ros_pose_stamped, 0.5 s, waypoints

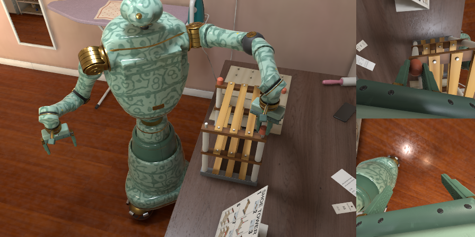R 139 -479 120, 0 0 -100, 0 -100 0, 110. L 610 264 369, 0 0 -100, -86 -51 0, 26. Base. Camera 1327 -349 1305, -67 26 -70, 38 92 -3
right_pose: {position: {x: 0.1391, y: -0.4789, z: 0.1202}, orientation: {x: -1.000, y: 0.000, z: 0.000, w: 0.000}}
right_gripper: {position: 0.1100}
left_pose: {position: {x: 0.6100, y: 0.2643, z: 0.3690}, orientation: {x: 0.869, y: -0.494, z: 0.000, w: 0.002}}
left_gripper: {position: 0.0265}
base: {forward: 0.0000, left: 0.0000, turn_left: 0.000}

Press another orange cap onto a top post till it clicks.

right_pose: {position: {x: 0.1389, y: -0.4789, z: 0.1203}, orientation: {x: -1.000, y: 0.000, z: 0.000, w: 0.000}}
left_pose: {position: {x: 0.6024, y: 0.2722, z: 0.3618}, orientation: {x: 0.869, y: -0.494, z: 0.001, w: 0.002}}
left_gripper: {position: 0.0000}
